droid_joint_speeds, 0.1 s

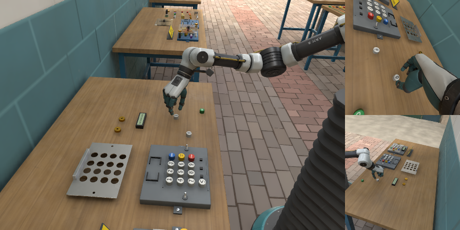R joints 26 42 71 58 -70 -35, 523 -498 44, 0 1 -100, 94 35 0, 20, tips 15 23 124, 16 71 125, 6 44 74, -10 40 66, -21 39 59. Torso joints 402. Base. Camera 914 244 608, -37 -73 -58, -90 44 2

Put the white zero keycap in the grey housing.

[0.08, -0.04, -0.10, -0.08, -0.06, -0.05, 0.80, 0.000, 0.000, 0.000, 0.000, 0.000, 0.000, 0.000, 0.000, 0.000, 0.000, 0.000, 0.000, 0.000, 0.000, 0.000, 0.000, 0.000, 0.000, 0.00]
